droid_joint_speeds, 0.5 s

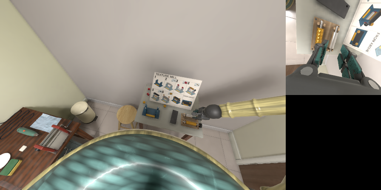R joints 125 48 14 132 38 40 15, 573 -326 149, 38 -1 -92, 92 -3 38, 40. Torso joints 821. Camera 123 16 862, 60 15 -78, 24 -97 0

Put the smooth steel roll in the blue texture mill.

[-0.16, 0.00, 0.03, -0.12, -0.08, -0.06, 0.00, 0.64, 0.000]
